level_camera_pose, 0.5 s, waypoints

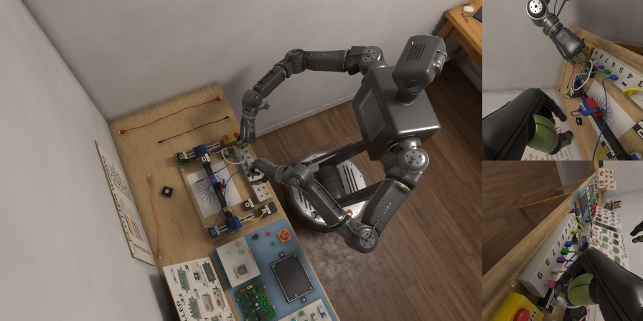R 31 1344 632, -55 81 -20, 41 6 -91, 0, tips 15 42 125, 16 53 126, 6 43 70, -10 40 62, -21 39 57. L 77 1193 420, -60 75 -27, 41 0 -91, 8, tips 15 -30 125, 15 -64 125, 6 -43 74, -10 -40 66, -21 -39 59. Base. Camera 1424, 3 92 38, 100 -3 0
R508836408445581480541506409000t500500500i500500500m500500500r500500500l500500500 L519798355440575473541500409008t500500500i500500500m500500500r500500500l500500500 B500500500

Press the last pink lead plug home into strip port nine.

R508837409445581480541505409000t500507498i501493498m500501497r500501498l500501498
